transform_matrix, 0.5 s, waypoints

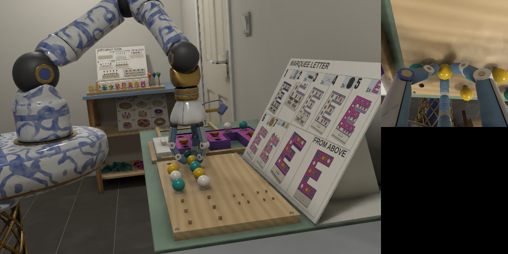R 351 -256 26, 0 0 -100, -76 -65 0, 23, tips 0 -19 147, 18 10 146, -17 10 147. Base. Camera -128 -1035 304, 51 83 -21, 84 -54 -7
matrix: 0.646 -0.763 0.002 0.351 -0.763 -0.646 -0.001 -0.256 0.002 -0.001 -1.000 0.026; gripper: 0.023; thumb: 0.000 -0.019 0.147; index: 0.018 0.010 0.146; middle: -0.017 0.010 0.147
base: 0.000 0.000 0.000

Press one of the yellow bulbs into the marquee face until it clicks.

matrix: 0.646 -0.763 0.002 0.352 -0.763 -0.646 -0.001 -0.256 0.002 -0.001 -1.000 0.043; gripper: 0.004; thumb: 0.000 0.000 0.136; index: -0.006 -0.004 0.131; middle: 0.008 -0.005 0.130
